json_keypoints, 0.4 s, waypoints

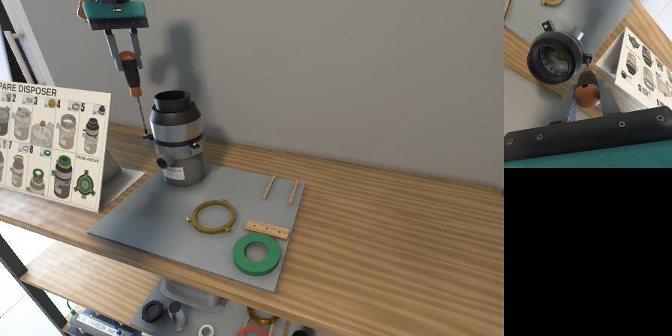R 667 117 333, 0 -1 -100, -75 66 -1, 31. Base. Camera 146 -328 461, 80 23 -55, 28 -96 0
{"arm": {"points": [666.6, 117.7, 453.4, 686.2, 100.2, 333.5, 647.8, 133.8, 333.2]}, "base": [0.0, 0.0, 0.000]}

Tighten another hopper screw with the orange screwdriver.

{"arm": {"points": [666.8, 117.1, 453.7, 687.0, 123.4, 333.8, 647.5, 110.8, 333.6]}, "base": [-0.1, 0.0, 0.000]}
